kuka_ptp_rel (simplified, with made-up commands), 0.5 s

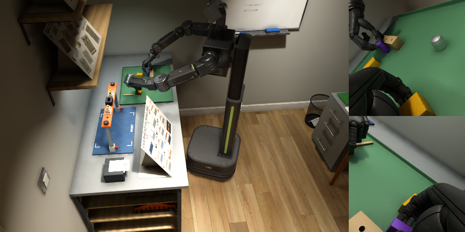R joints 79 29 -106 70 97 -27 9, 616 -78 48, -13 21 -97, 85 53 0, 10, tips 13 28 104, 20 50 105, 5 51 105, -8 34 54, -18 33 48. L joints 66 28 -80 48 113 -64 -81, 598 160 24, 0 0 -100, -4 100 0, 25, tips 13 -18 104, 20 -56 105, 5 -56 105, -8 -34 55, -18 -33 50. Torso joints 759. Base. Camera -185 1690 1386, 23 -69 -69, -95 -30 -2

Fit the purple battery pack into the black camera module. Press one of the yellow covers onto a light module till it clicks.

R: PTP_REL {A1 0.88, A2 0.45, A3 -0.03, A4 0.92, A5 -0.21, A6 -0.53, A7 0.74}
R: GRIP(0.0)
R: SET_index({index_x -0.2, index_y -0.9, index_z -0.2})
R: SET_middle({middle_x 0.1, middle_y -1.2, middle_z -0.6})
R: SET_ring({ring_x 0.1, ring_y -0.1, ring_z -2.2})
R: SET_little({little_x -0.2, little_y 0.1, little_z -2.4})
L: PTP_REL {A1 0.52, A2 0.97, A3 -0.06, A4 1.92, A5 -0.23, A6 -0.11, A7 1.30}
L: GRIP(9.7)
L: SET_thumb({thumb_x 0.5, thumb_y -2.4, thumb_z -0.5})
L: SET_index({index_x -0.5, index_y 1.6, index_z -0.3})
L: SET_middle({middle_x 0.4, middle_y 1.0, middle_z -0.4})
L: SET_ring({ring_x 0.0, ring_y 0.0, ring_z -2.5})
L: SET_little({little_x 0.0, little_y 0.0, little_z -2.6})
